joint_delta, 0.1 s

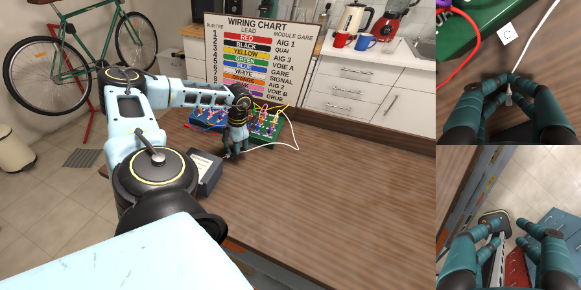R joints 117 72 -101 119 -76 99 -29, 396 -285 195, 0 0 -100, -23 -97 0, 25, tips 19 -20 131, 19 20 131, -19 20 131, -19 -20 131. L joints 77 100 -93 103 -92 74 -79, 348 522 15, 1 1 -100, 13 -99 0, 0, tips 19 4 129, 19 -7 130, -19 -10 131, -19 12 131. Torso joints 679. Base. Head 66 44. Camera 86 76 534, 29 66 -69, 92 -40 0

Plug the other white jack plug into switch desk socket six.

R500500500500500500500499t500500500i500501500m500500500r500500500 L500501501501501501500525t500518502i500486500m500489501r500509501 B500500500 E499500
